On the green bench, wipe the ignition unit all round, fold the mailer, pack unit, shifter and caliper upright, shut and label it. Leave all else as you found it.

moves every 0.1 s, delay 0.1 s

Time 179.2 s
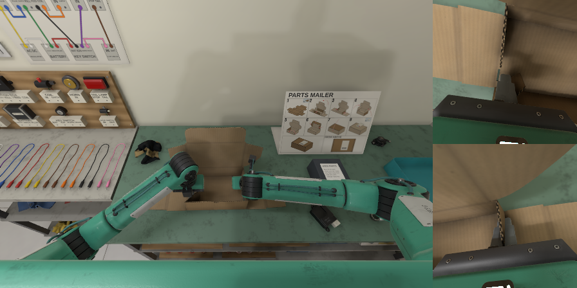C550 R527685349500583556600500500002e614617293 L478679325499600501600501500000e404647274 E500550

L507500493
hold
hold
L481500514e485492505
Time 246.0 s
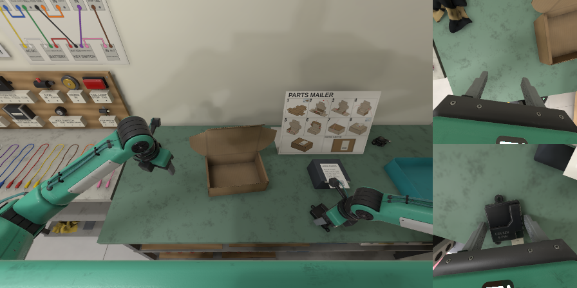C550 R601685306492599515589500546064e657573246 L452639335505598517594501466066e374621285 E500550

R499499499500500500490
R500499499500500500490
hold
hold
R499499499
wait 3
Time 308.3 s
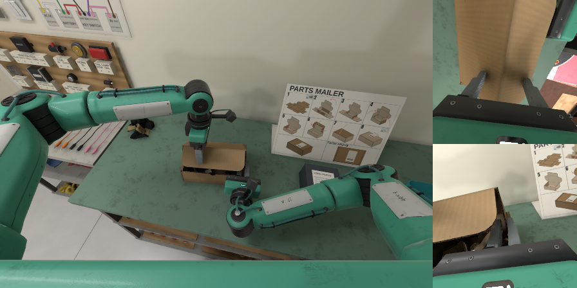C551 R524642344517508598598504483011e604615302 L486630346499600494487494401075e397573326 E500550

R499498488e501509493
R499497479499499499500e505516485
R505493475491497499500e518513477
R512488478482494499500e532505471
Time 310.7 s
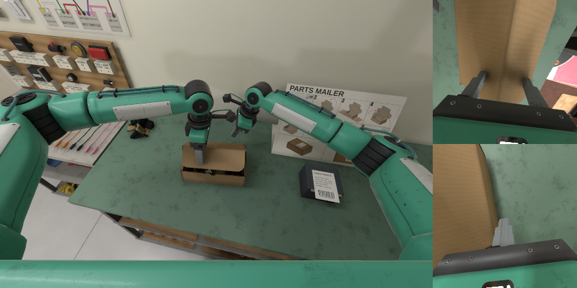C551 R509649380469595504513500599000e598599315 L486630345499600494487494401075e397573326 E500550

R456520498
R464516492
R476511488
R488505490
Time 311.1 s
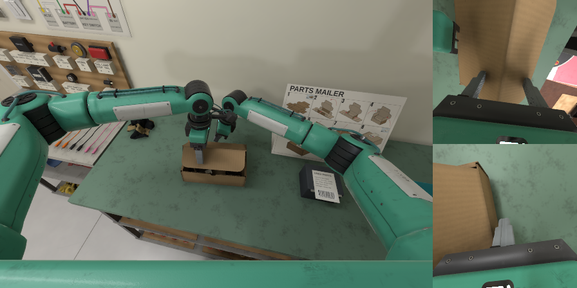C551 R496655378470595505514500599000e587602318 L487630345499600494487494401075e397573326 E500550

hold
R499500498
R500499499
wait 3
R501498499
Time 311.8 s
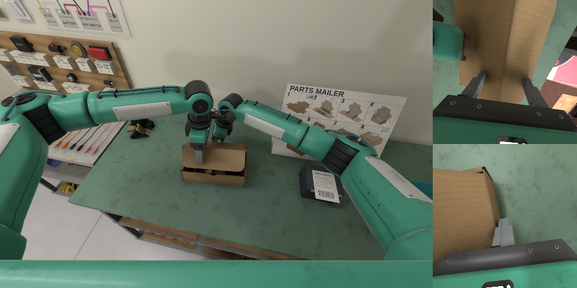C551 R495655377469595505514499599000e586603317 L486630345499600494487494401075e397573326 E500550

hold
hold
R501499499 L500500500502500500490
L500504502511500499500
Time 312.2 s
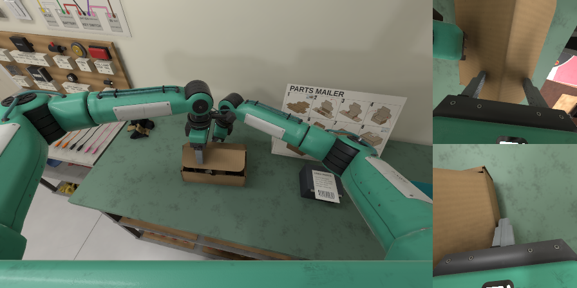C551 R495655377469595505514499599000e586603317 L486630345499600495487495401075e397573326 E500550

L500507503521500498481
L500508503525500497500
L500508503526500497492
L500510503526500497500
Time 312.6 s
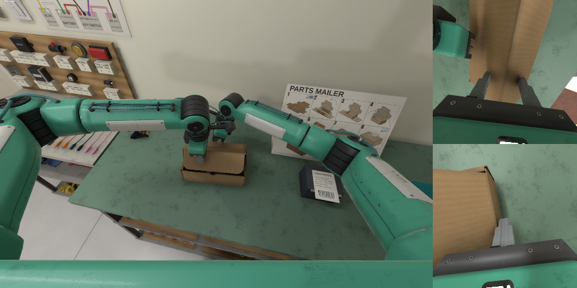C551 R495655377469595505514499599000e587603318 L487633347503596527488527405049e393574324 E500550

L501512501526500497497
L500514498523500497500e498514496
L500515495517500498500
L500515493505500499497
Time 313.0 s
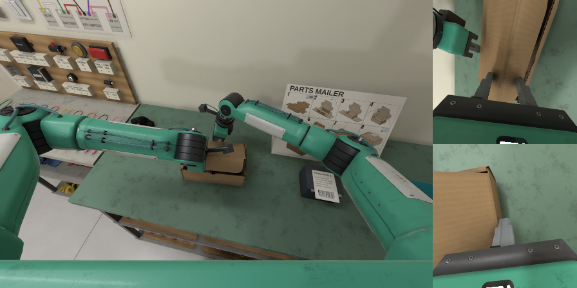C551 R495655377469595505514499599000e587602318 L486638346508583556489556418046e392579322 E500550

L500516491493500501507
L499513491483500502500
L499510490478500503514
L499509490482500502500
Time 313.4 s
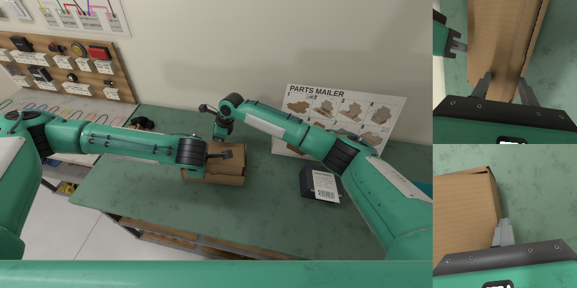C551 R495655377470595505514499599000e587602317 L486644343505592539488539409061e392580322 E500550

L500512490489500501500
R500499499 L500514491
L500514494
L500513496501500500500
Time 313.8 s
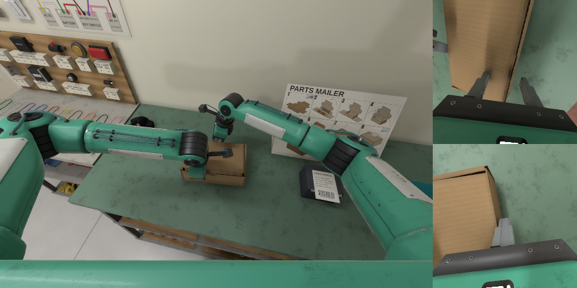C551 R495655377470595505514499599000e587602317 L486650340504595530488530405061e392583322 E500550

L500512496502500500500
L500507497
hold
hold
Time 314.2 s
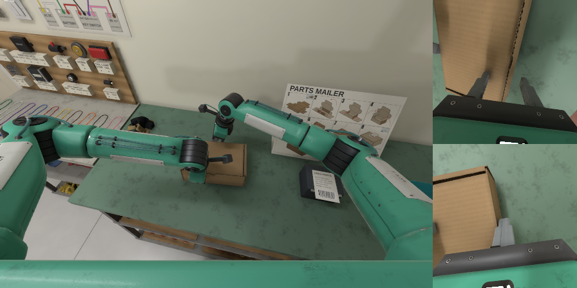C551 R495655377469595505514499599000e587602317 L486653339504595532488533406062e393585321 E500550

hold
L500502498
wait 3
L500502499
hold
hold
R508478503 L500479499
R517457506 L499457499
R527452503 L499451502499500500503
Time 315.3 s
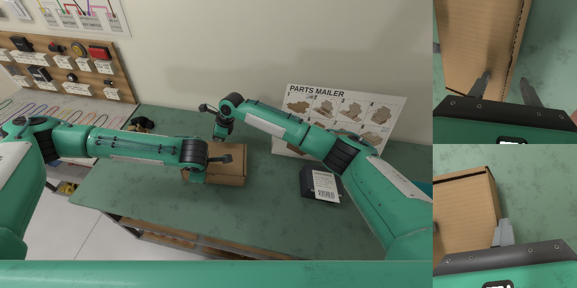C551 R499646378470595505514499599000e590599318 L486644339504595532488532406061e392581321 E500550

R534461495e529481498 L497461504
R541468490 L496474506500500500500
R545472486499501500510 L496484507
R544473481499507499506 L496489507e498489500
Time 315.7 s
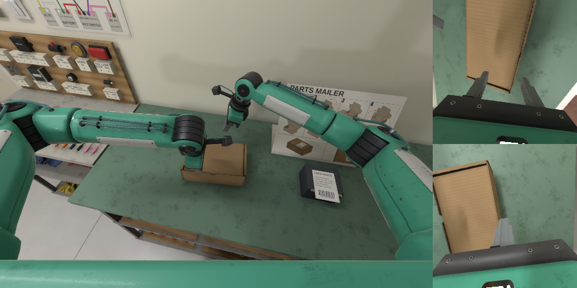C551 R515632375469595505515499599000e605592314 L484632342505595531488532406064e389574322 E500550

R542470477498514498508 L496490507e497489500
R539469473498520498500 L497491506e499493500
R537468472498523498507 L499492505500500500497e499498500
R537468471497524497500 L505492503501502498500
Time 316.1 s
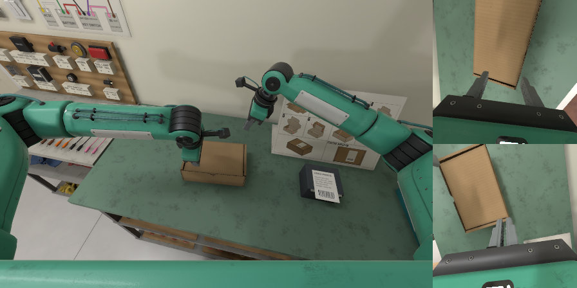C551 R530621366473596510536500593010e621586305 L483629345505595531488532406064e388571322 E500550

R537468471497524497503 L513494498503503496495
R537469470497524497500 L530497489506506492500
R537468470497524498500 L546500480507508490496
R537468470498525498500 L554502474508509488500
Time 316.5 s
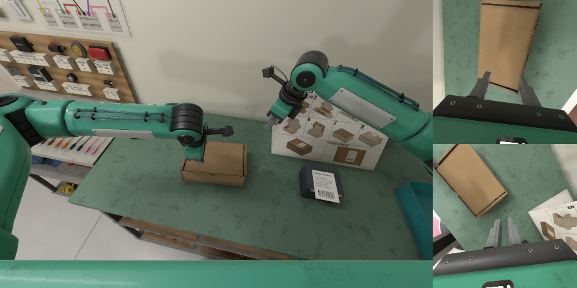C551 R546608353481597515566501575013e633580296 L492627342515592536485538409052e394574324 E500550

R537468471499525498500 L555502473508509488496
R536468471500524499500 L554502473508510488500e533520508
R536468471500524500503 L553501473508510487495e533520506
R536467471501525500500 L553501473508509487500e534521505
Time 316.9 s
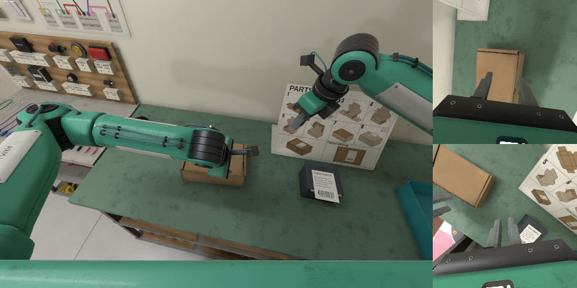C551 R561595341489597519588500547013e643572284 L515629331535584542480551416043e408583328 E500550

R536467471502525500500 L553501473508509488496
R536467470502525500500 L553501473508510488500
R536467470501525500500 L553501473508510487495
R536467471501525500500 L553500473508509487500
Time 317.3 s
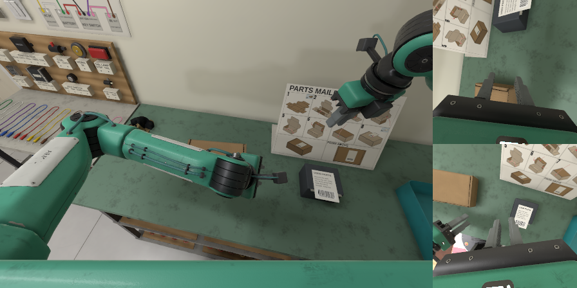C551 R577581329497597525599500513016e652564269 L538629320555571545479563425034e424593328 E500550

R534470473501523500500 L552500473508509488496
R521480482501514500500 L552500472508510488500e537522492
R507492493500505500500 L552500472508510487496e537520490
R499499499 L551501473508509487500
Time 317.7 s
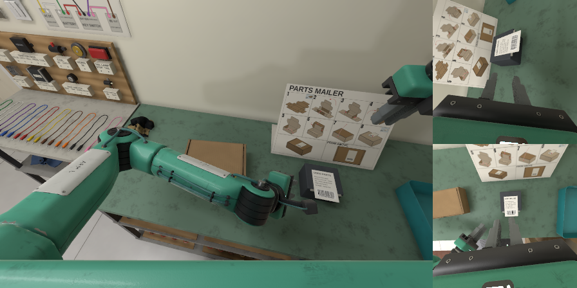C550 R588571320503596527599500487016e655561260 L561630308572554543482575436026e440603325 E500550

R498500500 L548501475508509488500
L530500483505506493500
hold
L499499499
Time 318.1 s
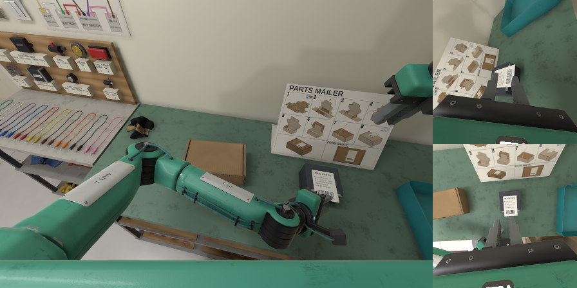C550 R588571320504596526599500486016e654561260 L577630299583541539486582444026e449609320 E500550

hold
hold
hold
L499500500
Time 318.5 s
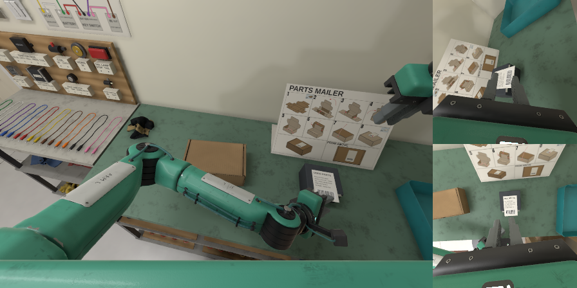C551 R588571320504596526599500486016e655561260 L577630299583541539486582444026e449609320 E500550

R498499498
L498500500
hold
hold
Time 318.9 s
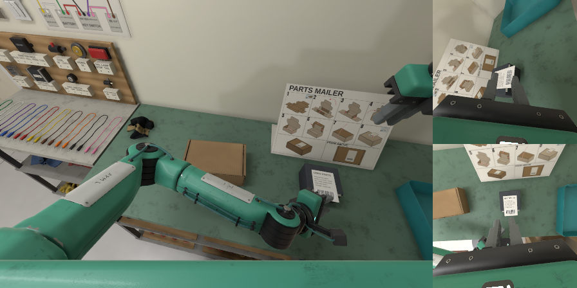C551 R588572320504596526599500486016e655561260 L577630300583541539486582444026e449609320 E500550

hold
L506514505
L514529512e507510492
L517536515e509513490
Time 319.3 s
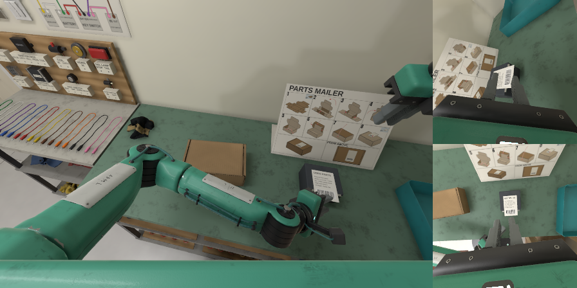C551 R588572320504596526599500486016e655561260 L580637302583541539486582444026e450611318 E500550

L517533515e510512490
L514526514e510509492
L512516513e510504496
Re500498499 L511510514500499500500e510501498
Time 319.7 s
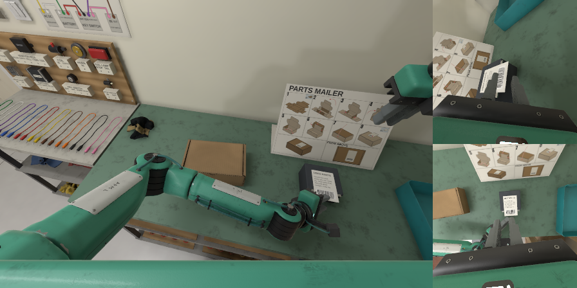C551 R588571320504596526599500487016e655560260 L587649309583541539486582444026e454615315 E500550

L511508514e510499498
L506504508e506498499
hold
L499499500
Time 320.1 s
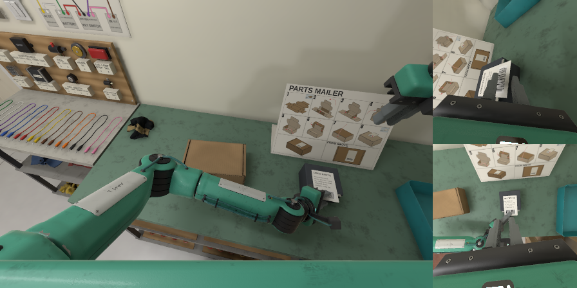C551 R588572320504596526599500486016e655560259 L590651313582541539486582444026e456615314 E500550

hold
L499499499500500499473
hold
L499499499
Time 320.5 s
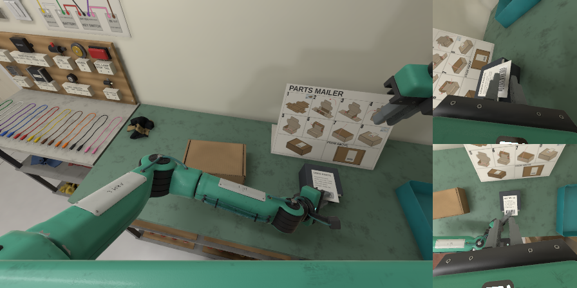C551 R588572320504596526599500487016e655560259 L590650313583540539487582444007e456615314 E500550

hold
L499506499499500501500
hold
hold
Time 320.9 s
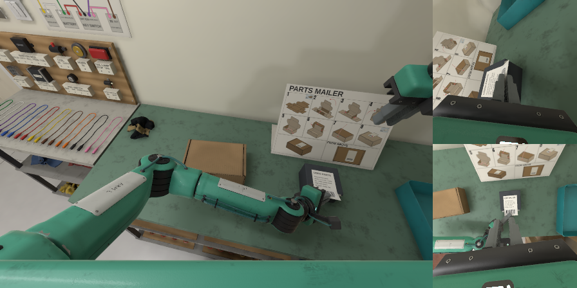C550 R588572320504596526599500486016e655560260 L590649313583538540488583446004e456615315 E500550

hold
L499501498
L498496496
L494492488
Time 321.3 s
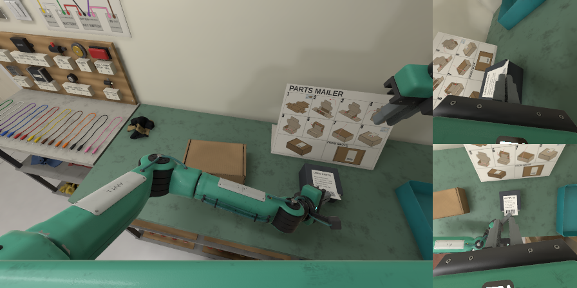C551 R588572320504597526599500486016e655560259 L590647313583538540487583446001e456614315 E500550

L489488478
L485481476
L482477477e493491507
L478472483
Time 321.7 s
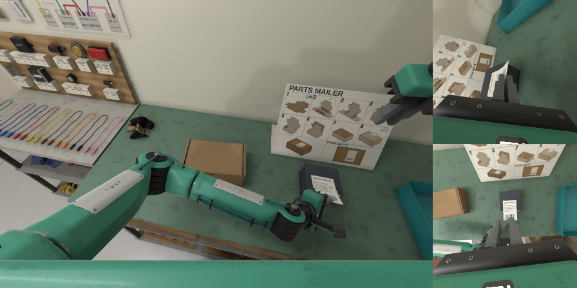C550 R588571320504596526599500487016e655560260 L583639304583540539487582445000e453613317 E500550

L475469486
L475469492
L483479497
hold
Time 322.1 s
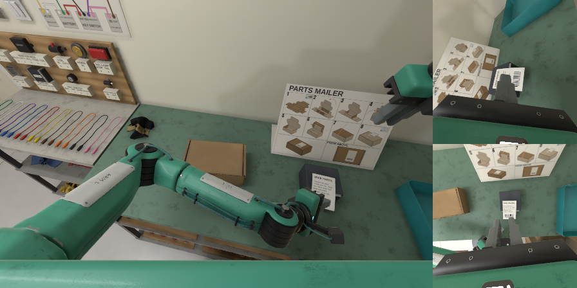C551 R588572320504596526599500486016e655560259 L575629301583540539487582444000e447609320 E500550

R499499499
L500499499500500500511
L500504498502501499500
L503512498505502499519
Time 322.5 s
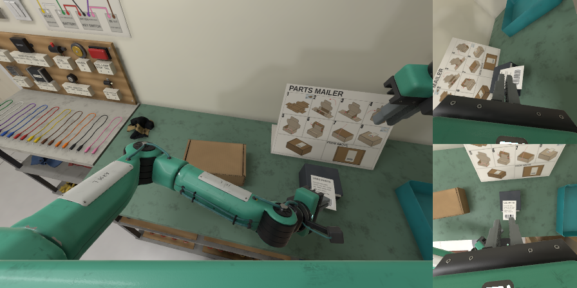C551 R588572320504596526599500486016e655560259 L575630301583539539487583445011e447609320 E500550

L505519499507502498500
L506520498508502498512
L506520498508502498500
L506520499508502498500
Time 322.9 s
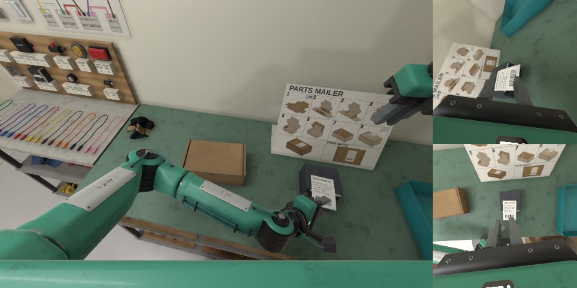C551 R588572320504596526599500487016e655560260 L579640300586532541487589456034e448615316 E500550

L505522501507502498500e502511492
L505523503
L506520506
L508514509501500500500
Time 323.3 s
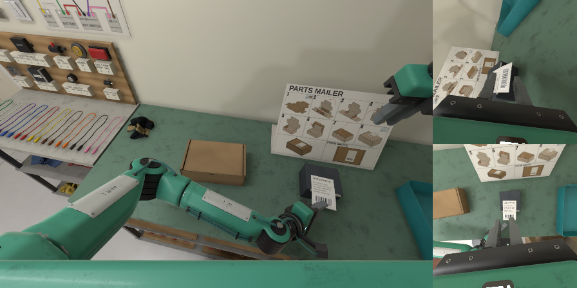C551 R588572320504596526599500486016e655560260 L581648302587529541488591461034e448620313 E500550

L509507511
L509503512
L509502513
L510501513
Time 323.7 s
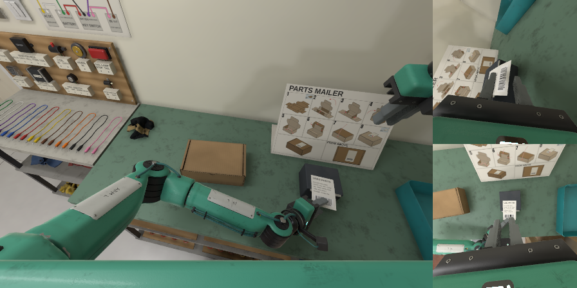C551 R588572320504596526599500486016e655560260 L585651307587529541488591461034e451620312 E500550

L507500509
L503499503
hold
L499499499500500500465
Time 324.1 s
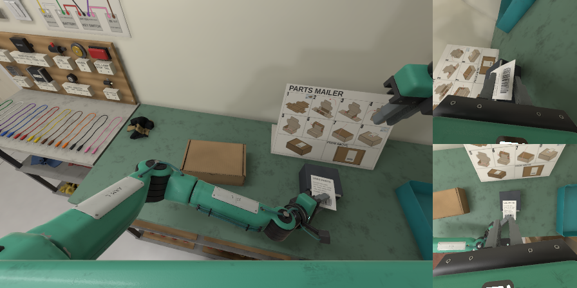C551 R588572320504596526599500486016e655560260 L588651310587529541488591461034e453619312 E500550

hold
hold
L500501503
hold
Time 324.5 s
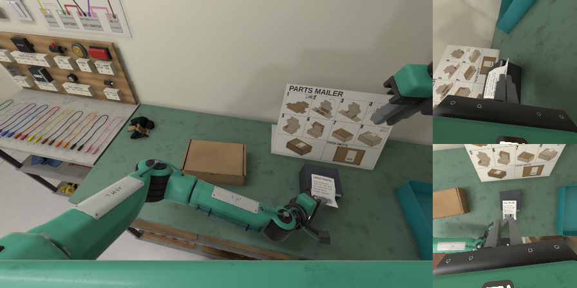C550 R588572320504596526599500486016e655560260 L588651310587529541488591462000e453619313 E500550

hold
hold
hold
hold
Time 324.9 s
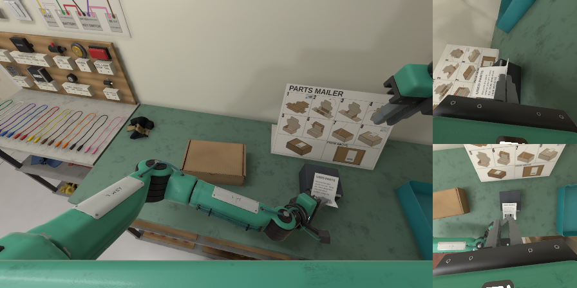C550 R588572320504596526599500487016e655560260 L588651310587529541488591461000e453619312 E500550

L499498500
L499492499e502493505
L499486499e502489507
L497482497498500500500e501488508
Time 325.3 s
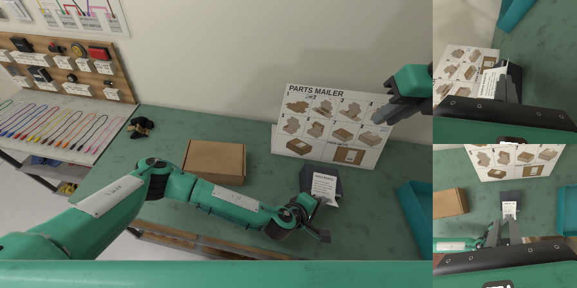C551 R588572320504596526599500486016e655560259 L587649310587529541488591461000e453617314 E500550

L495479494497500501500
L491477491495500502500
L489475489494500502500
L485472487493500502500
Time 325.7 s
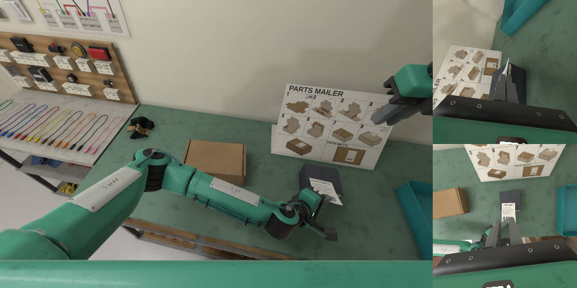C551 R588572320504596526599500487016e655560259 L584639307586534539486588455000e452611318 E500550

L482469487493500502500e491479514
L479469490494500502500e489478514
L478472495494500501500e485478513
L477475506496500501500e480479512
